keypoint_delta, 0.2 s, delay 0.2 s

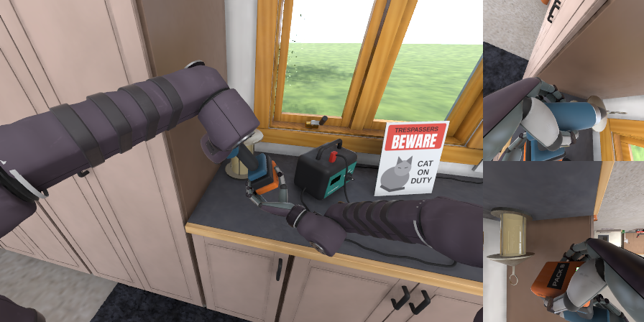R 78 392 526, -27 -54 80, -79 59 14, 67, tips 20 1 140, 23 83 140, 4 82 140, -12 81 135, -27 81 120. L -28 246 514, 38 34 86, 81 -58 -13, 46, tips 17 -11 140, 21 -74 141, 4 -70 140, -13 -65 136, -27 -67 121. Camera 606, 0 54 84, 100 0 0

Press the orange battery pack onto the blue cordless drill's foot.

R508510502488507501511489497t497535496i498478496m500491498r500496500l500498500 L503503500490508501515492498t502467493i499523494m500512496r500503499l500500500
